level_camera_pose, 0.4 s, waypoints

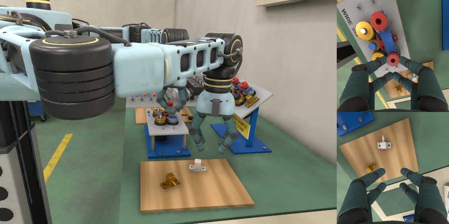R 113 256 493, 1 100 1, 98 0 -20, 31, tips 19 -23 131, 19 24 131, -19 23 131, -19 -23 131. L 20 250 713, 0 100 0, 98 0 -18, 19, tips 19 18 130, 19 -17 130, -19 -5 126, -19 5 126. Base. Camera 392, 1 34 94, 100 -3 0
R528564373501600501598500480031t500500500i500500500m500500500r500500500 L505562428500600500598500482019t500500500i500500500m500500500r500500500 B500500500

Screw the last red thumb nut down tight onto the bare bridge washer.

Rt500499500i500500501 L502562430500600500562500422004t500492497i500514494m500506497r500493497 B501501500
